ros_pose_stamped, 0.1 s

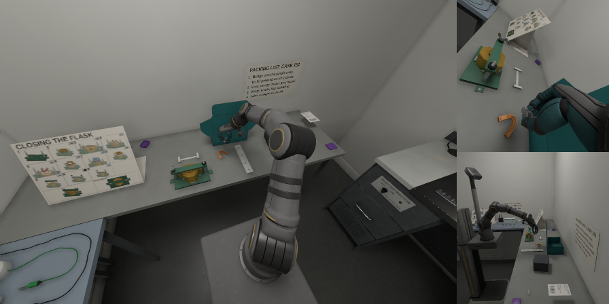R 570 -36 149, 0 -1 -100, 62 79 0, 9, tips 13 28 104, 18 51 105, 4 49 105. Base. Camera 14 133 705, 63 -21 -74, -32 -95 0
pose: {position: {x: 0.5702, y: -0.0358, z: 0.1492}, orientation: {x: 0.325, y: 0.946, z: -0.003, w: 0.001}}
gripper: {position: 0.0093}
thumb: {thumb_x: 0.0130, thumb_y: 0.0281, thumb_z: 0.1040}
index: {index_x: 0.0176, index_y: 0.0507, index_z: 0.1054}
middle: {middle_x: 0.0035, middle_y: 0.0493, middle_z: 0.1047}
base: {forward: 0.0000, left: 0.0000, turn_left: 0.000}

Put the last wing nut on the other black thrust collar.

pose: {position: {x: 0.5487, y: 0.0077, z: 0.1612}, orientation: {x: 0.137, y: 0.991, z: 0.001, w: 0.002}}
gripper: {position: 0.0000}
thumb: {thumb_x: 0.0153, thumb_y: 0.0443, thumb_z: 0.0980}
index: {index_x: 0.0168, index_y: 0.0387, index_z: 0.1011}
middle: {middle_x: 0.0041, middle_y: 0.0435, middle_z: 0.1026}
